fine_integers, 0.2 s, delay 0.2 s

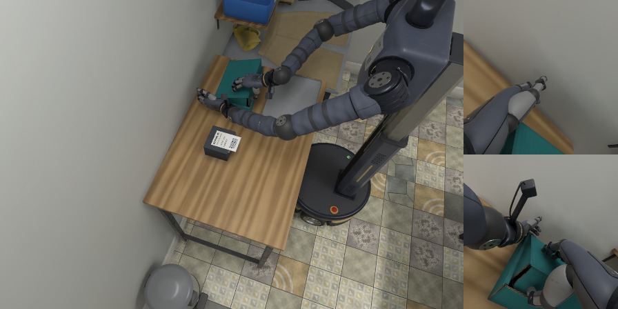R 558 90 113, 24 1 -97, 97 6 24, 80, tips 18 13 121, 22 107 123, 5 108 124, -12 106 121, -28 103 103. L 730 98 88, 44 -89 -13, -84 -46 29, 0, tips 64 -96 80, 23 -81 105, 5 -84 111, -13 -79 106, -32 -68 91. Base. Camera 258 923 1217, 19 -42 -89, -92 -39 -1
55791,9016,11336,20352,21565,2549,7981,1763,1296,12143,2154,10717,12340,453,10837,12423,-1234,10563,12128,-2808,10284,10313,72966,9785,8807,17195,-7437,12604,0,6411,-9553,7977,2341,-8052,10533,457,-8403,11107,-1324,-7873,10612,-3159,-6846,9069,0,0,0

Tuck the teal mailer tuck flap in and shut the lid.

54652,8943,11067,20448,21579,2418,6228,1785,1600,12012,2115,10293,12512,401,10278,12548,-1234,10445,12159,-2821,10295,10311,72952,9800,8821,17192,-7436,12607,0,6391,-9505,8050,2343,-8039,10529,455,-8425,11090,-1309,-7924,10679,-3165,-6856,9073,0,0,0
